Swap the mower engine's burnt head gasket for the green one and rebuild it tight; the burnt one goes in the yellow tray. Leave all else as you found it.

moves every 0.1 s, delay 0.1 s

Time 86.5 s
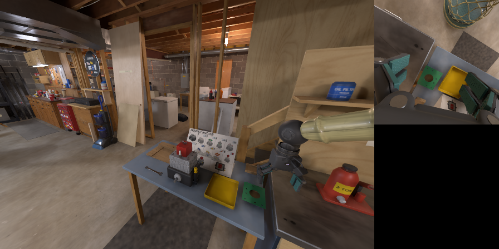C521 R590601346501600500404501529112e638491248 E517521

hold
B501500503
B503500512
B506500524
R498501502 B509500535
B511500545
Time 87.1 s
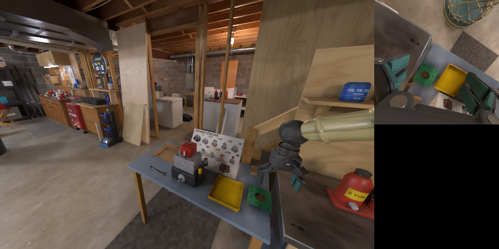C521 R590601346500600501404500529112e639491246 E517521

B513501555
R499499501 B516501563
B517501567
B518501572
B519501576
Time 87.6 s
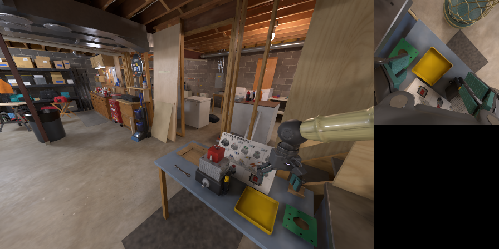C521 R590601346500600500404500529112e639491243 E517521

R498500500 B520501577
B519501576
B518501572
B517501568
B516501561
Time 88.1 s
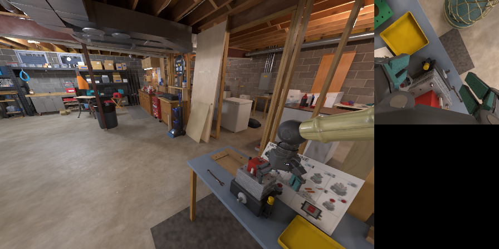C521 R590601346501600500404501529112e638490244 E517521

B514501553
R500499499 B511501544
B508501532
R500499498 B506500521
R501499498 B503500509
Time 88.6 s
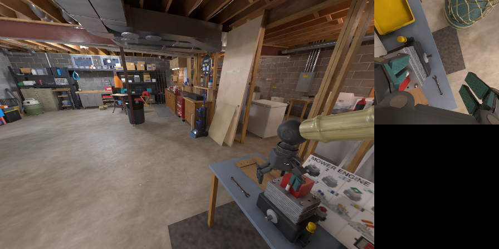C521 R590601346501600500404501529112e638490247 E517521

hold
R501499498
hold
hold
hold
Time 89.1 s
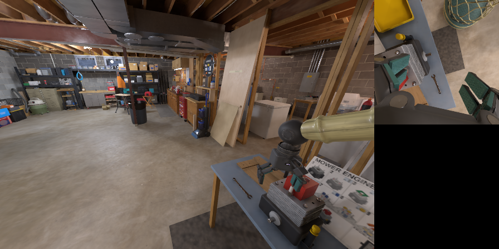C521 R591601346501600500404500529112e638491248 E517521

E487505
E460514
E426525
E395535
E376542
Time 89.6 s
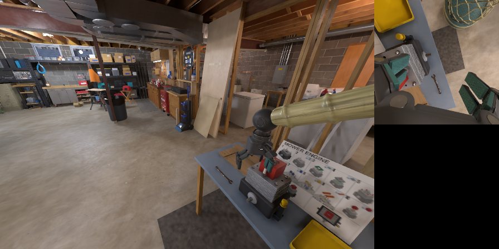C525 R565599362501600500400500510112e631489275 E506525

E372544
E384540
E412530
E447518
hold
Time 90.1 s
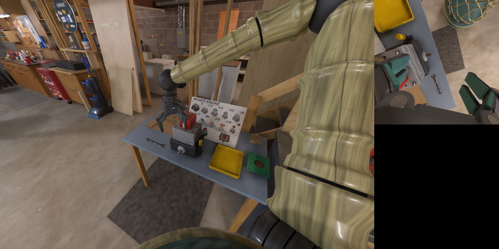C537 R475594377500600501413500451112e579484343 E471537

hold
hold
hold
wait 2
R508494517500492500500
R516488535500484500500
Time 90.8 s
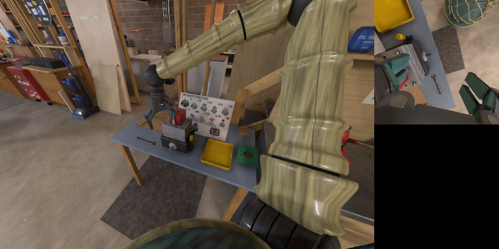C538 R467593375500600501415500447112e572483348 E468538

R520488544500480500500e525523513
R520491545500479500500e523525515
R519491544500479500500e519523513
R520490544500479500500e515520511
R520491544500479500500e512519510
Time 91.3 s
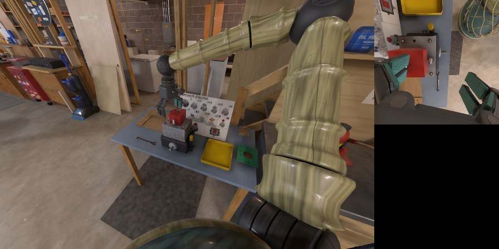C538 R477588398500600500440500420112e584495354 E468538

R519492542501481500500e509517509
R511495526501488499500e505510506
Re500502502
R499499499
hold
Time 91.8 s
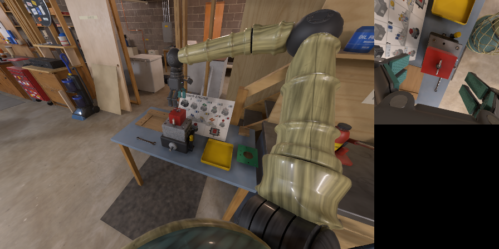C538 R485584414500600499464499407112e588503358 E468538

hold
hold
R498500499
hold
hold
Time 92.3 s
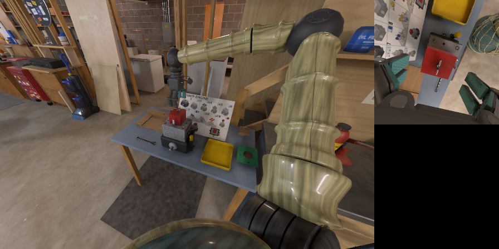C538 R485584414500600500463500407112e588502358 E468538

hold
hold
Re494488493
Re486476487
Re482472484
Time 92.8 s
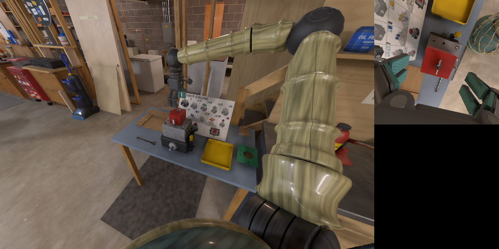C538 R484585414500600500463500407112e587500357 E468538

Re481472483
Re479473483
Re478474483
R499499500e477475483
Re476476483
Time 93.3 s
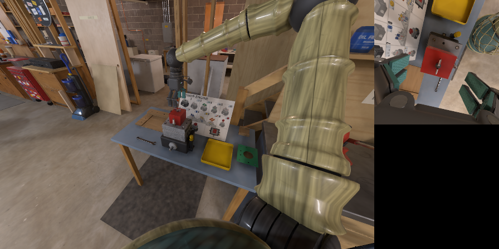C538 R484585414500600500463500407112e576485348 E468538

Re475478483
R500499499500500500500e474479482
Re473480482
Re472482483
Re473485485
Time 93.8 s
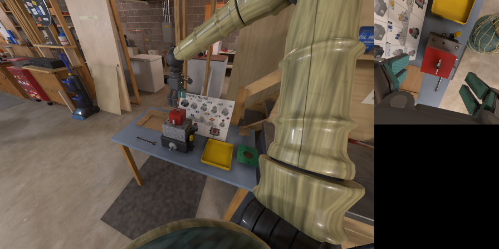C538 R484584414500600500463500407112e562473339 E468538

Re482490490
R500499501
hold
R500500500
hold
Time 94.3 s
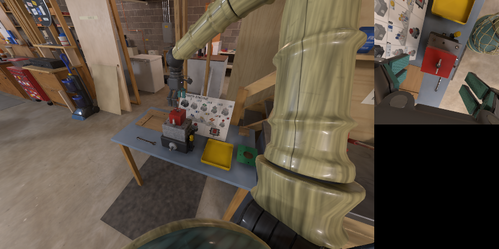C538 R484584414500600500463500407112e554469335 E468538

R499500499500500500460
R499507498501500500460
R499516496501501500460
R499520496500501500460
R499518498500501500460
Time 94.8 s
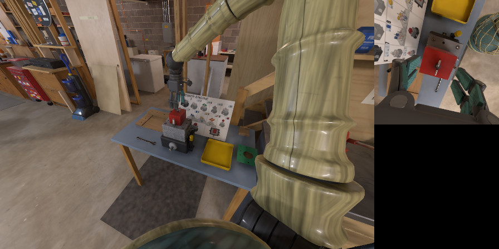C538 R484588414500600500463500407069e553470335 E468538

R500512499500500500466
R500504499500500500467
R500500499
hold
hold
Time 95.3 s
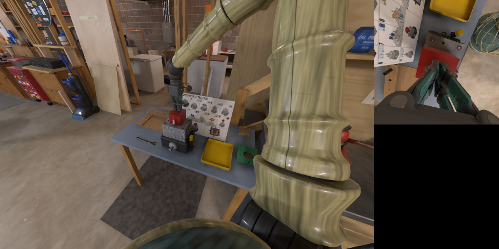C538 R484593413500600500462500407004e552471337 E468538

hold
hold
R499499499500482500500
R499499499500464500500
R500499499500458501500
R500499499500458501500
